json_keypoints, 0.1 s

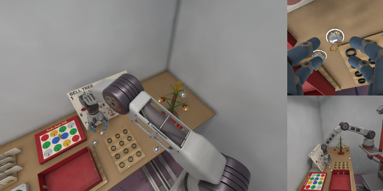R 853 113 86, -17 12 -98, -57 -82 0, 46, tips 18 -31 147, 18 31 146, -18 31 147, -18 -31 146. Base. Camera 360 223 939, 43 -46 -78, -73 -68 0
{"arm": {"points": [873.6, 98.9, 203.4, 872.4, 139.8, 85.9, 834.6, 85.9, 86.0], "thumb": [18.4, -31.0, 146.7], "index": [18.4, 30.8, 146.2], "middle": [-18.4, 31.0, 146.5], "ring": [-18.4, -30.9, 146.3]}, "base": [0.0, 0.0, 0.000]}

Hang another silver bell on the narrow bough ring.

{"arm": {"points": [872.5, 99.2, 188.0, 871.4, 140.1, 70.5, 833.6, 86.2, 70.5], "thumb": [18.4, -31.4, 146.7], "index": [18.4, 31.0, 146.2], "middle": [-18.4, 31.2, 146.5], "ring": [-18.4, -31.1, 146.2]}}
